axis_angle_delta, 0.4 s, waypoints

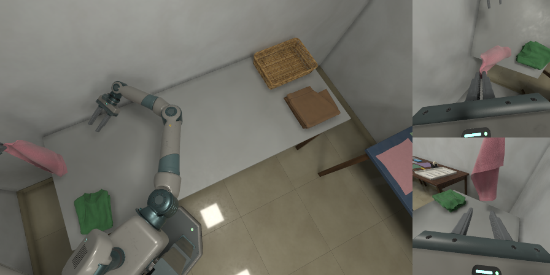R 682 -273 287, 0 91 -42, 100 0 0, 51. L 698 29 593, 34 0 -94, -94 0 -34, 7. Base. Camera -83 -289 1519, 20 -27 -94, -75 -66 3

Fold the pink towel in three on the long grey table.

right position: 0.1 0.2 0.0
left position: 0.1 0.3 0.0; gripper: 0.4
base: -0.3 -0.8 -0.6
